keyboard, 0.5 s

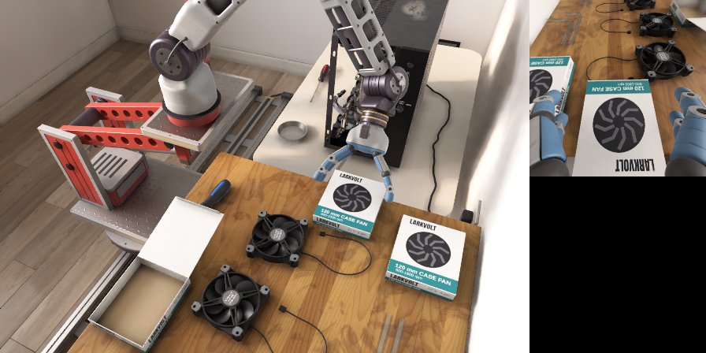R 167 715 633, -32 66 -67, -90 -1 43, 126, tips 18 -83 141, 18 83 141, -18 83 141, -18 -82 141. Base. Camera 794, -4 72 69, 100 5 0

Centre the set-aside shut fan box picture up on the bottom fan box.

> a2 f36 s2
